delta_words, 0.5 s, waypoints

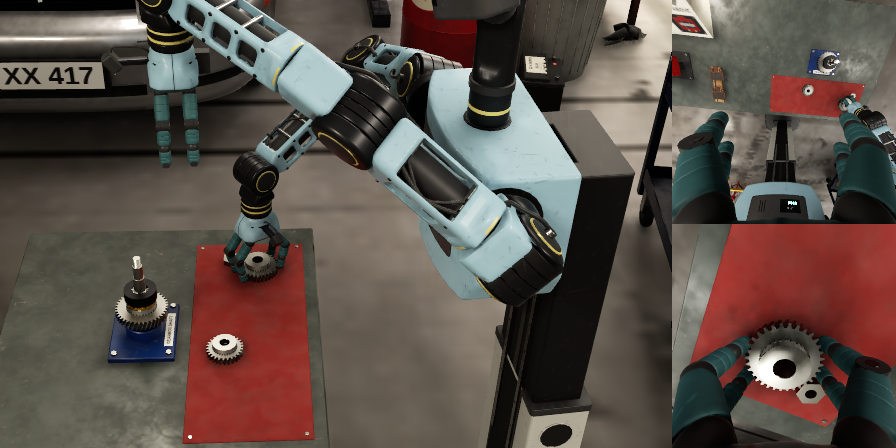R -123 1264 1578, 0 100 0, -83 0 -55, 67, tips 19 -41 131, 19 42 131, -19 42 131, -19 -40 131. L -199 721 1190, 0 100 0, -16 0 99, 112, tips 19 66 131, 19 -66 131, -19 -66 131, -19 66 131. Base. Camera 1278, 2 59 81, 100 -3 0

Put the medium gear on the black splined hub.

R left 1 up 9 close 15t500523495i500460490m500462491r500538490 L left 1 tipaway 0 B500500500
